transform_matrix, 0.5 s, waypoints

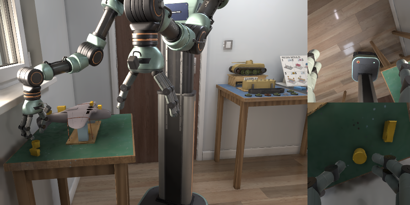R 482 -426 64, 0 -9 -100, 100 9 -1, 45, tips 0 -32 146, 12 30 146, -12 30 147. L 606 131 266, 0 0 -100, 0 -100 0, 126, tips 0 75 145, 12 -74 147, -12 -74 147. Base. Camera 1111 357 428, -89 -36 -26, -38 93 -1
right matrix: -0.087 0.996 0.003 0.482 0.992 0.087 -0.092 -0.426 -0.091 -0.005 -0.996 0.064; gripper: 0.045; thumb: 0.000 -0.032 0.146; index: 0.012 0.030 0.146; middle: -0.012 0.030 0.147
left matrix: 1.000 0.000 -0.002 0.606 0.000 -1.000 0.002 0.131 -0.002 -0.002 -1.000 0.266; gripper: 0.126; thumb: 0.000 0.075 0.145; index: 0.012 -0.074 0.147; middle: -0.012 -0.074 0.147
base: 0.000 0.000 0.000

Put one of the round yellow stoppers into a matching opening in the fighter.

right matrix: -0.087 0.996 0.010 0.482 0.992 0.088 -0.096 -0.428 -0.096 0.001 -0.995 0.058; thumb: 0.000 -0.032 0.145
left matrix: 1.000 0.000 -0.001 0.605 0.000 -1.000 0.002 0.131 -0.001 -0.002 -1.000 0.266
